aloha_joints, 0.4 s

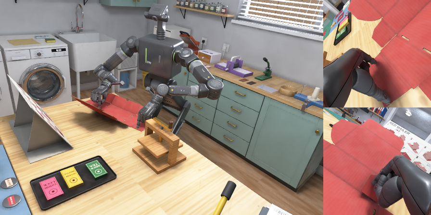R joints 40 34 -54 113 0 -55 60, 549 -73 829, 46 22 -86, 85 14 50, 0, tips 21 44 80, 18 47 124, 6 44 75, -10 40 66, -22 39 60. L joints 61 59 -72 117 41 -60 50, 480 218 795, 2 0 -100, -97 23 -2, 62, tips 14 7 124, 14 -94 127, 6 -45 63, -10 -43 56, -22 -42 52. Torso joints 231. Base. Camera 1471 888 1522, -77 -44 -46, -53 84 10
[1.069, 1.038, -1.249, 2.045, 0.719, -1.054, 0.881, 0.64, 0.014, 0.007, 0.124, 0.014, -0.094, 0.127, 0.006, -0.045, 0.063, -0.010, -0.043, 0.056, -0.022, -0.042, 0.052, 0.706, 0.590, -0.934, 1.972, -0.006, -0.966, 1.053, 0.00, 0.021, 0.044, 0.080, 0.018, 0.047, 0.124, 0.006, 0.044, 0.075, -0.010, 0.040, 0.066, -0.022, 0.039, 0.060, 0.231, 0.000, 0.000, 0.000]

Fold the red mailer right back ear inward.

[1.044, 1.037, -1.263, 2.034, 0.693, -1.032, 0.888, 0.49, 0.015, -0.005, 0.127, 0.015, -0.088, 0.128, 0.006, -0.045, 0.063, -0.010, -0.043, 0.056, -0.021, -0.042, 0.052, 0.717, 0.592, -0.928, 2.005, 0.005, -1.004, 1.044, 0.00, 0.021, 0.044, 0.080, 0.017, 0.048, 0.125, 0.006, 0.043, 0.075, -0.010, 0.040, 0.066, -0.022, 0.039, 0.060, 0.230, 0.000, 0.000, 0.000]
